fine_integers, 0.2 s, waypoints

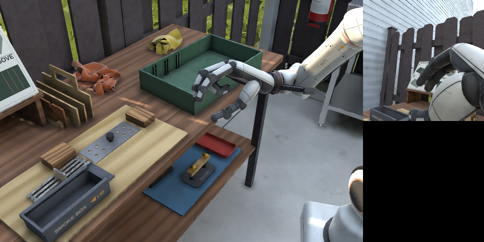R 463 -176 224, 60 66 -45, 65 -8 75, 48, tips 22 31 177, 33 100 178, 9 100 178, -14 57 94, -30 55 85. Camera 349 583 750, 19 -78 -60, -97 -24 0
46270,-17585,22360,15802,20699,15926,4810,2157,3104,17678,3347,10043,17805,857,10045,17801,-1422,5681,9402,-3049,5531,8496

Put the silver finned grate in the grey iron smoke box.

51583,-15418,21119,14417,22357,13530,3918,2157,3404,17678,3347,9943,17805,857,9945,17801,-1422,5781,9402,-2949,5531,8496
